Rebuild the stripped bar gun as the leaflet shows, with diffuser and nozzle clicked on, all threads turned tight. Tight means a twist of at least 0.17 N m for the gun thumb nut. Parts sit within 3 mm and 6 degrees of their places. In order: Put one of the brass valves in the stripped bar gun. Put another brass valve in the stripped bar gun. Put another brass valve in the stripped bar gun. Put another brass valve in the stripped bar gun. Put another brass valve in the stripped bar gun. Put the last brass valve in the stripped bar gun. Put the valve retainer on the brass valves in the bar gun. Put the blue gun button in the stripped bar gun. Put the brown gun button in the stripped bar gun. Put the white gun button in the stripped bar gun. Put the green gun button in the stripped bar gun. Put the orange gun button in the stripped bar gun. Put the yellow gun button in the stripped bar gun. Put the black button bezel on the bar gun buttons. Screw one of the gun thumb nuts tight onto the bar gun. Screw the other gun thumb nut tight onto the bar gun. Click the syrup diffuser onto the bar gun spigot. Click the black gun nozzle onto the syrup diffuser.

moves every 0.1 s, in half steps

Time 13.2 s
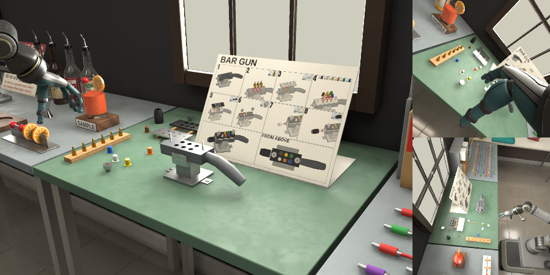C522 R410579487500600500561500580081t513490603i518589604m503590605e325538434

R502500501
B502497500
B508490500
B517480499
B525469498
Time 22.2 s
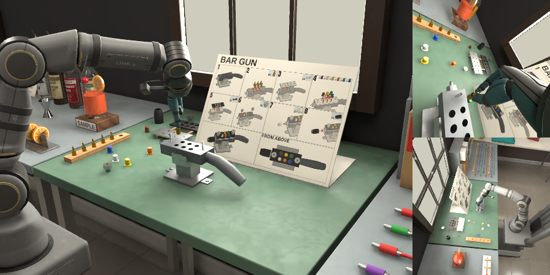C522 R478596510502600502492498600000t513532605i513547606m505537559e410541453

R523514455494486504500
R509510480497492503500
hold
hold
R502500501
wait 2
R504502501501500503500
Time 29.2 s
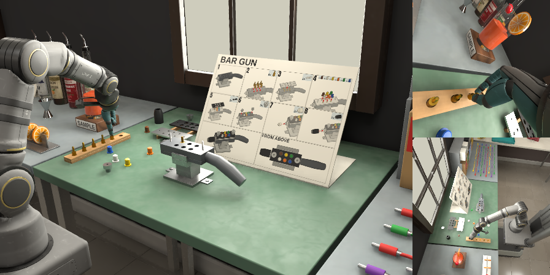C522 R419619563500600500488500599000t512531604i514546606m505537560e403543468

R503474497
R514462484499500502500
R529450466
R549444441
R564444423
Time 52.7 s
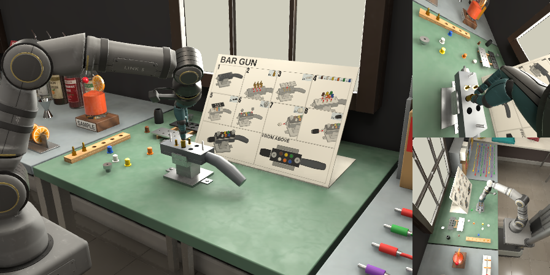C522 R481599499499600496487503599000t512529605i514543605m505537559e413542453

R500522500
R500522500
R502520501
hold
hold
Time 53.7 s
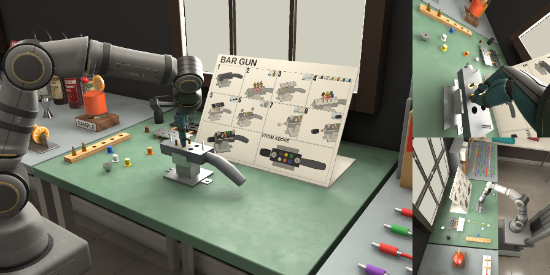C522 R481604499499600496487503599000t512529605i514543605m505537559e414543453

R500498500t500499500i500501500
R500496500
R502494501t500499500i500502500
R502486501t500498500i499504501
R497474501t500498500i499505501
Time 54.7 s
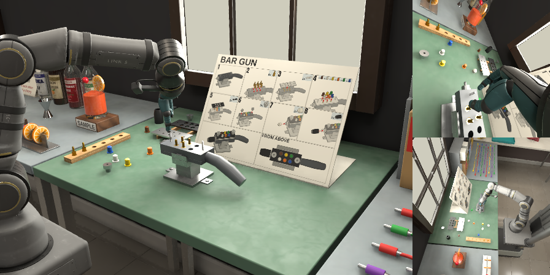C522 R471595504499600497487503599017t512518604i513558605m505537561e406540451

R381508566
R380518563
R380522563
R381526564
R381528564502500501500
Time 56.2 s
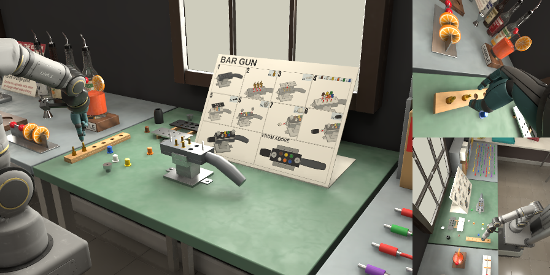C522 R403614541500600500488501599015t512520605i513559605m505537562e387538446

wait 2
R502500501
hold
R502506501t500506500i500495500
R502518501
R503528499t500506500i500495500
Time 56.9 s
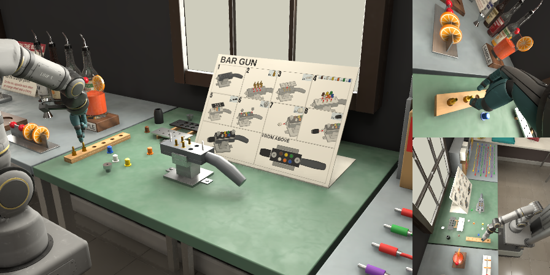C522 R402615542500600500488500599010t512524605i513555605m505537562e388538447

R503530499t500505500i500495500
R503522499t500505500i500495500
R502514501t500505500i500495500
R502506501t500505500i501494500
Rt500506500i501494500
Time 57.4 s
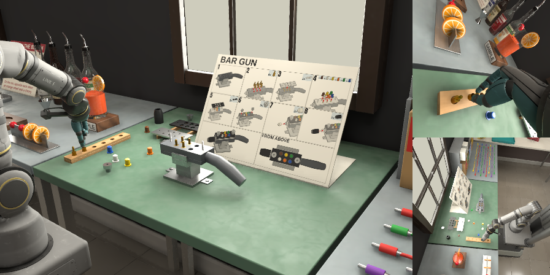C522 R402619542500600500488500599000t513530605i513549606m505537562e389538449

Rt500506500i501494500
Rt500504498i500496498
R502498501m500500499
R502496501i501498498m500500498
R502488501i500499499
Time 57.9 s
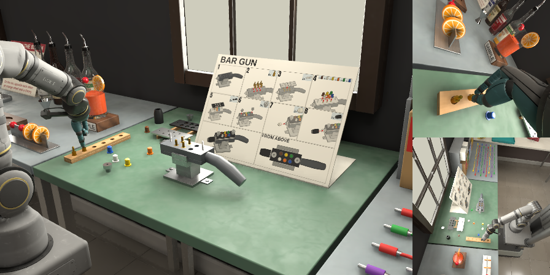C522 R402619542500600500488500599000t512531605i514545606m505537561e389538449

R501480498
R511468493
R529454485
R554442473
R578440460500498500500
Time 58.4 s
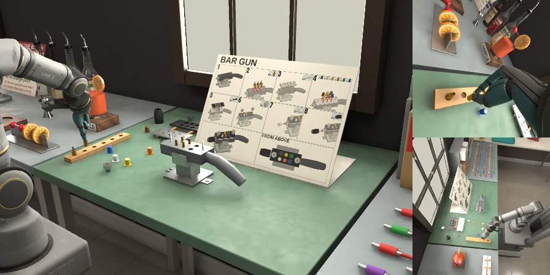C522 R406612540500600500488500599000t512532604i513547606m505537560e387538445

R597442450
R608448443t501503500m500500499
R610452442
R613456441
R613458441499500497500
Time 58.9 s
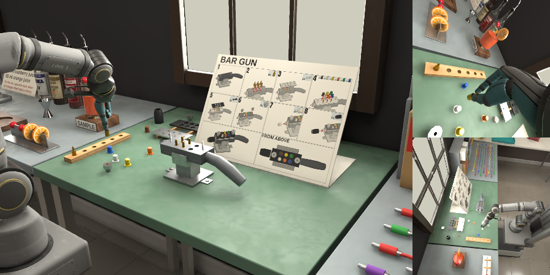C522 R427602529500600500487500599000t513532605i513547606m505537559e387538443

R615460441
R617462442
R617462442
R618466443
R618468443
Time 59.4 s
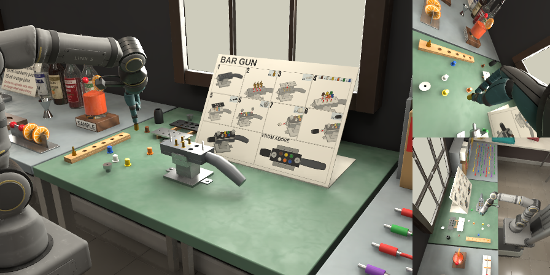C522 R451593516501600500487500599000t513532605i513547606m505537559e393538446

R620474443
R622478444500500500500
R622486444
R623494447
R613510451e589532517
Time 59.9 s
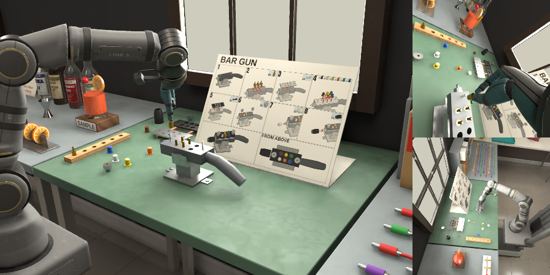C522 R476589505501600500487500599000t513532605i513547606m505537559e408541453

R598530459499500502500
R570544470
R540546484
R515536493
R503520499
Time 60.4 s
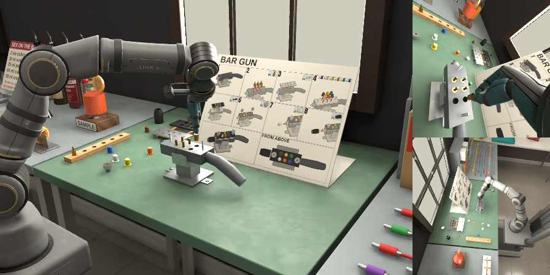C522 R489597499500600500487500599000t513532605i513547606m505537559e420546454

hold
hold
hold
R500504500503500499500
R498508499503500497500
R498514499503500497500
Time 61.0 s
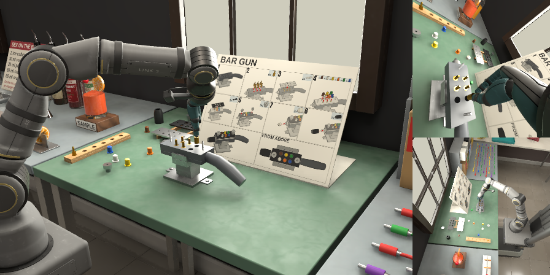C522 R489598499500600501487499599000t513532605i513547606m505537559e420546454

R500516500
R500520500
R500522500
R500522500
R500518500
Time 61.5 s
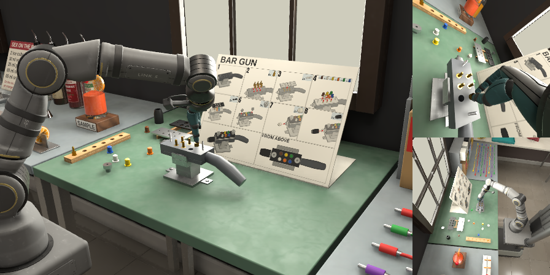C522 R489602499501600501487499599000t513532605i513547606m505537559e420546454

R500512500
hold
R502502501
hold
hold
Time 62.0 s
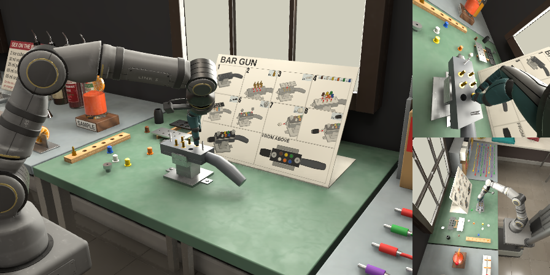C522 R489604499501600501487499599000t513532605i513547606m505537559e420546454

R500500500
Rt500502499i500498499
R500498500t499500500i500499500
Rt500499500i500501500
R500496500t500498500i500502500
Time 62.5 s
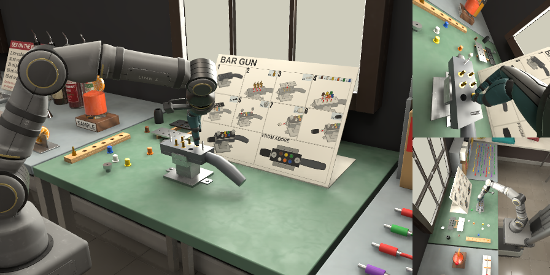C522 R489604499501600501487499599000t512531605i513548606m505537559e420546454

R500490500t501498500i500503500
R500480500t500497500
R490468505t500492500i499507500m500500501
R471458515t500490499i499509499m500500502
R442458530
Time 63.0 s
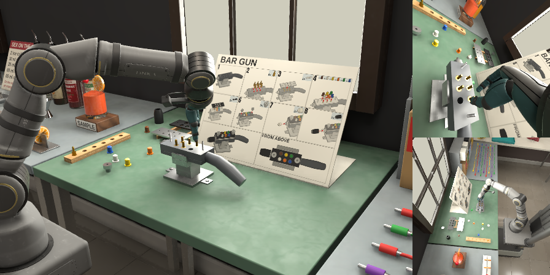C522 R488600499501600501487499599007t513525605i513553606m505537560e418545454

R412468543t500496500m500500502
R393484551501498503500
R381496553
R377506552
R376512549
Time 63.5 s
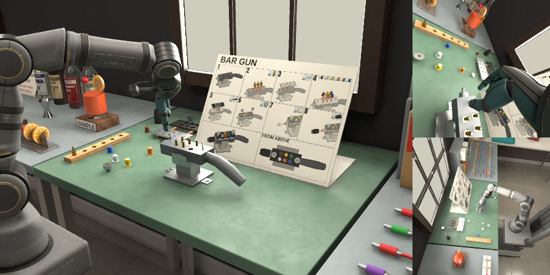C522 R467596509501600502486498599016t512520605i512559605m506537562e403539450

R375518546
R375522546
R376524545499500502500
R376524545
R376524543
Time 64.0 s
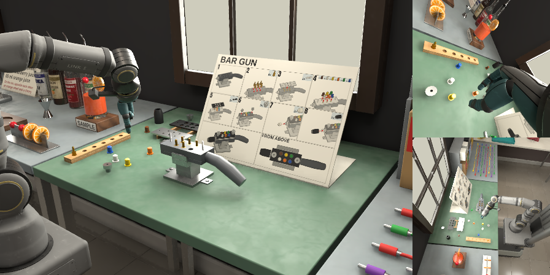C522 R443600518500600502486498599016t512520605i512559605m505537562e388538444

R376526543
R377528541
R376528543498500499500
R378530543
R378532543497502501500
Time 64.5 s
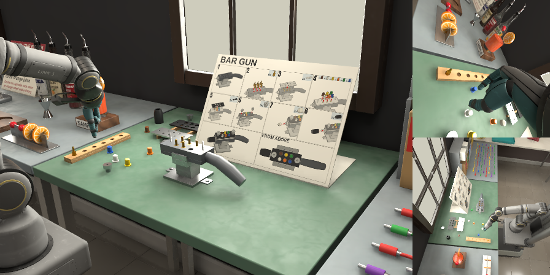C522 R415606528501600501487499599016t512520605i512559605m505537562e380538438

R392538540
R411544534
R441540523
R467526514
R487510506500500500500
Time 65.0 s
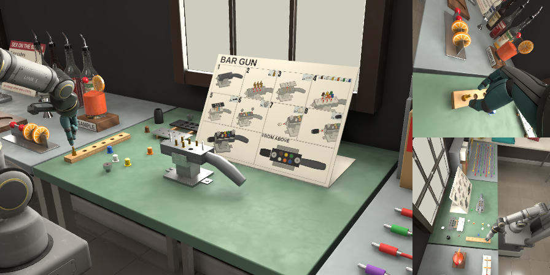C522 R397614534500600500487500599016t512520605i512559605m505537562e380538440

R497502501
hold
hold
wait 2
R504500499
hold
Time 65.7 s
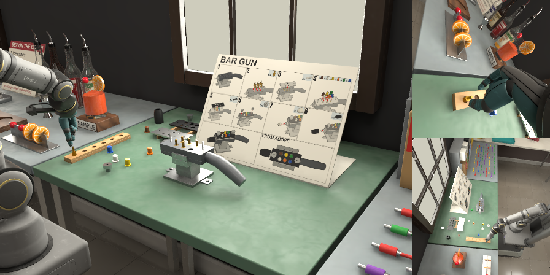C522 R397614534500600500488500599016t512520605i512559605m505537562e380538440

hold
hold
R503512499t500505499i500498500
R503524499t500508499i500496500
R503530499t500506500
R502528501t500504500i500496500
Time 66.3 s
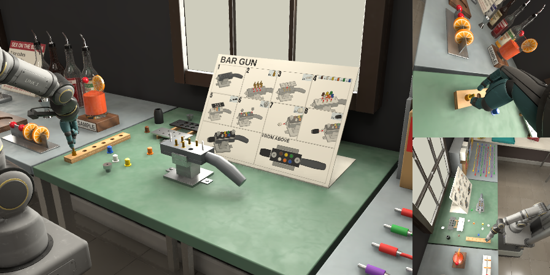C522 R397617534500600500488500599008t513526604i513556605m506537562e382538441

Rt500503500i500496500
R500510500t500504500i500496500
Rt500504500i500496500
Rt500504500i501496500
Rt500504500i501496500
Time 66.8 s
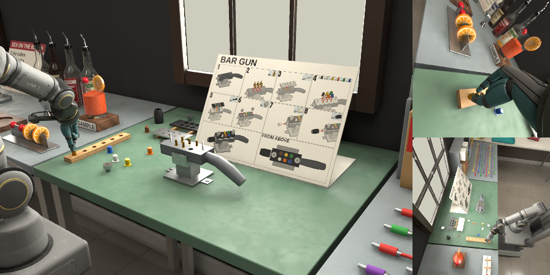C522 R397620534500600500488500599001t513530604i513551605m505537562e383538442

Rt500504500i501496500
R502496501t500504500i500496500
R502492501t500502499i500498499
R502484501m500500498
R507476498
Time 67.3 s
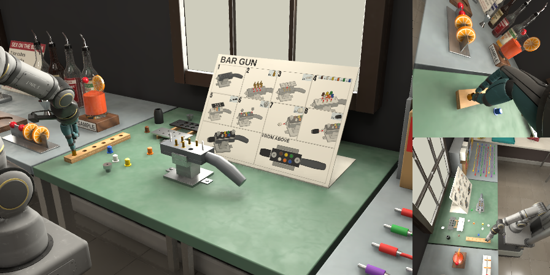C522 R397619534500600500488500599000t513532605i513548605m505537562e382538441

R526462488500502500500t500503499i500497499m500500498
R551452476500504500500
R583448460
R606452447
R622458440498502499500
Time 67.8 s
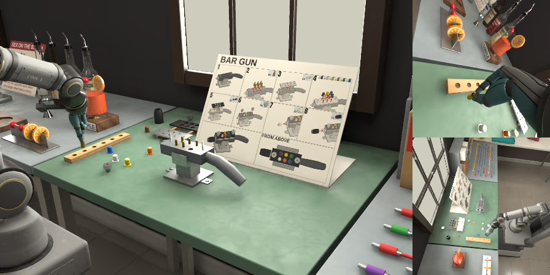C522 R408610529500600500489500599000t512533604i513548605m506537560e379539437

R626460439
R628462440499502497500
R630464440
R632464441
R632464441
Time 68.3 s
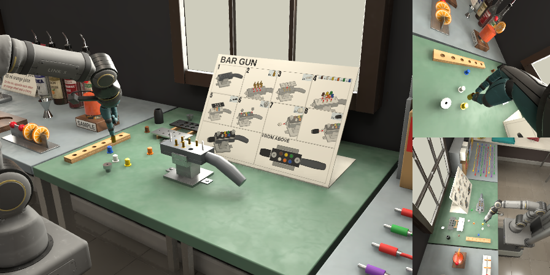C522 R434602516501600500490500599000t512533604i513548605m506537560e383538439

R632464441500500500500
R631464443
R633466444
R633468444
R633472444500498500500
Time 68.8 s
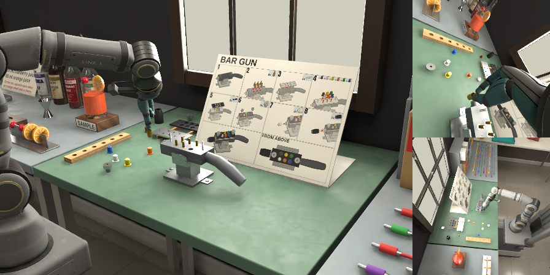C522 R462594504501600500490500599000t512533604i513548605m506537560e396538447

R632478446
R620498450500496500500
R600518457499496502500
R565532472e561522509
R534536487
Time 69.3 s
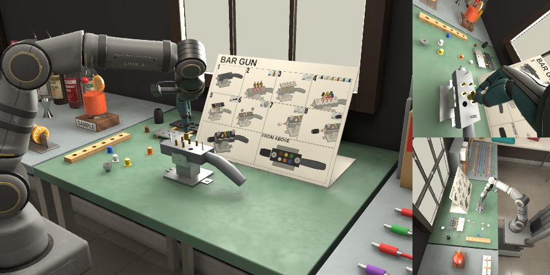C522 R484594495500600500487500599000t512533604i513548605m506537560e415543453

R512526496
hold
hold
hold
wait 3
R497498501
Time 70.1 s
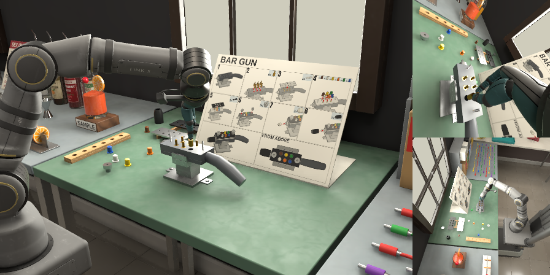C522 R486598494500600500487500599000t512533604i513548605m506537560e416543453

hold
hold
hold
hold
R503506499502500501500
R503510497504500501500
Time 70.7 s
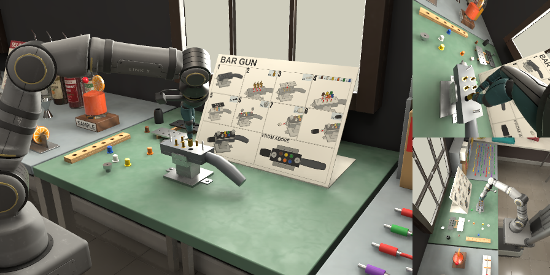C522 R486598494500600500487500599000t512533604i513548605m506537560e416543453

R501514496
R501516498
R500518500
R499522502
R499522502
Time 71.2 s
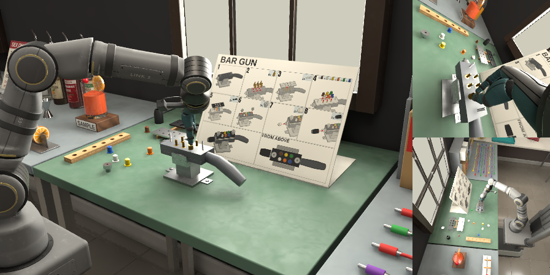C522 R486602494499600502487498599000t512533604i513548605m506537560e417544453

R500520500
R502512501
hold
hold
hold
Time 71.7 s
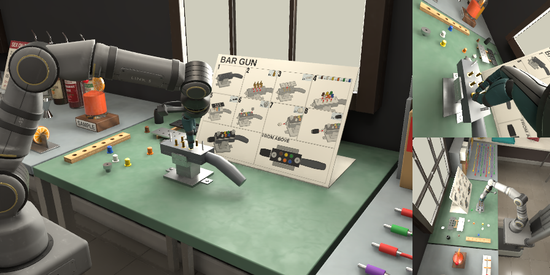C522 R486604494499600502487498599000t512533604i513548605m506537560e417544453

Rt500502500i500498500m500500499
R500498500t500501500i500499500
Rt500499500i500501500m500500501
R500494500t500499500m500500501
R500486500t500498500i500502500
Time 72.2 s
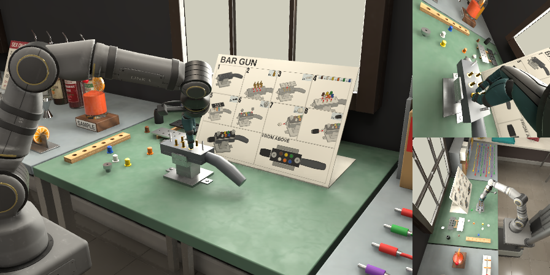C522 R486604494499600502487498599000t512531605i513549605m506537560e417544453

R501474504499502502500t500497500i499503500
R498462525499512502500t500493500i499506500
R492458552497522503500t500488500i499511500m500500501
R482466587497530503500t501484500i500515500
R476482615497534503500t500482500i500518500m500500501
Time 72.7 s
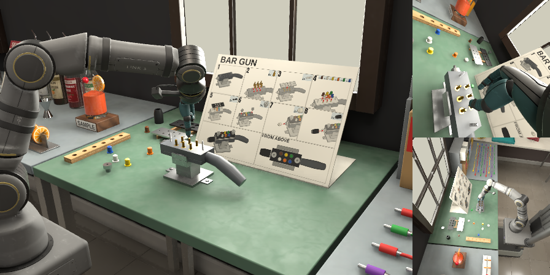C522 R484597503497600500499500600020t513517605i513563606m506537561e414543454

R470496632497534501500t500481500i500518500m500500501
R466508636498534499500t500482500i500517500
R464518636498532499500
R463524633498534499500
R461530633501534498500
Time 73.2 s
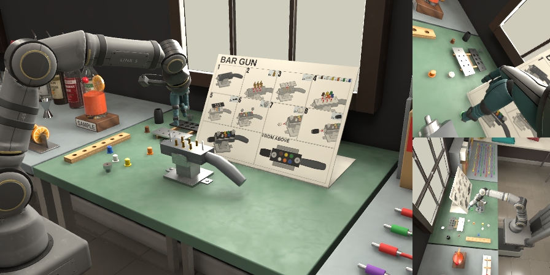C522 R478599528497600498521502598051t512497605i512583606m506537562e411543460

R461534633501534498500
R460540630501534498500
R462544629501534498500
R464554625501536496500
R466562618501536496500
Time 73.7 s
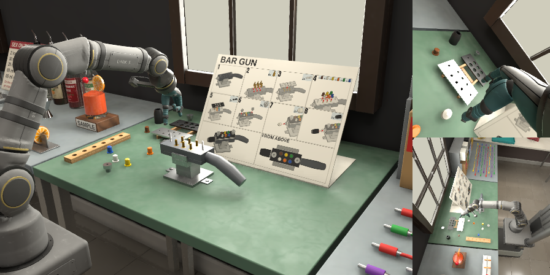C522 R469609557498600499546502589051t513496605i513583606m506537562e410548473

R472570594502536494500
R483570566502532494500
R491550537503522497500
R496526516503512499500
R501508504
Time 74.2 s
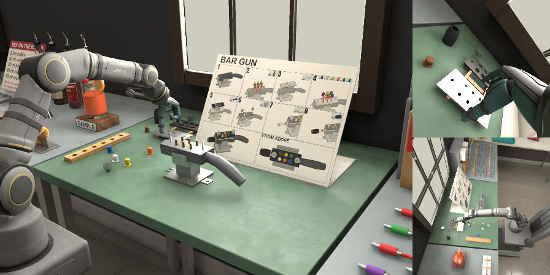C522 R466619569500600500561500579051t513496605i513583606m506537562e407554484

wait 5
R501500496
hold
hold
hold
R502512501t500501500i500498500
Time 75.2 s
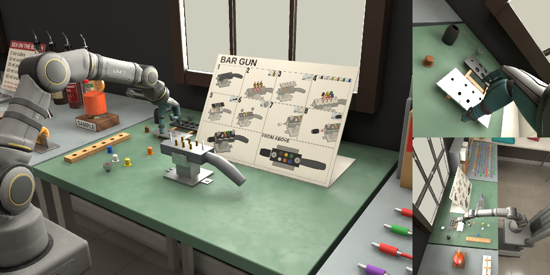C522 R466619568500600500561500579051t513496605i513583606m506537562e407554484

R500522500t500504500i500496500
R500530500
R500528500i500497500
R500520500t500503500i500496500
hold
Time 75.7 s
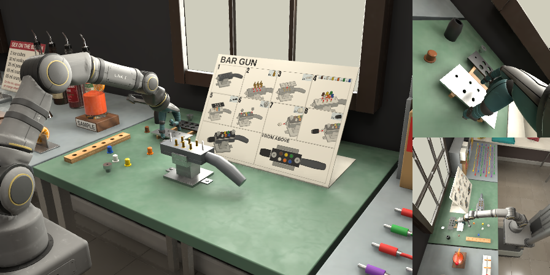C522 R466624568500600500561500579045t513500605i513578606m506537562e408555485

Rt500503500i500497500
Ri500497500
Rt500502500i500497500
Rt500502500i500497500
Rt500502500i500496500
Rt500502500
Rt500502500i500496500
Rt500502500i500501500
Rt500499500i500500499
Rt500506500i500493500m500500499
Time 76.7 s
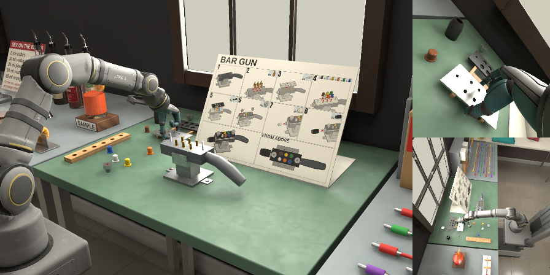C522 R466625569500600500561500579036t513506605i513571605m506537562e408555485

R503496499t501513499i501486499m500500497
R503492499t501517498i502483498
R503488499m500500497
R501482496t501519498i502481497m500500497
R502466482i501481497
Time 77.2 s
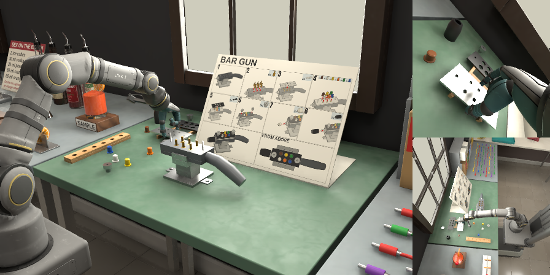C522 R466623568500600500561500579033t513507605i514568605m506537558e408555485

R505446463498500499500m500500497
R511432434
R517428411
R521430393497500501500m500500498
R524434385
